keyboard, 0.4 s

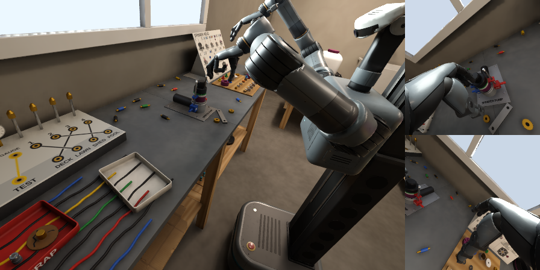R 227 147 1073, 0 100 0, -95 0 31, 96, tips 17 -13 122, 29 106 123, 6 107 125, -18 107 121. L 112 259 816, -2 100 1, 99 2 -14, 61, tips 17 -7 124, 27 -85 125, 6 -85 124, -13 -40 66. Base. Camera 442, 8 57 82, 99 -13 0

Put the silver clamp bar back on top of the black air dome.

L> d28 f59 s8 q16 j1 x1 ring 0 0 1
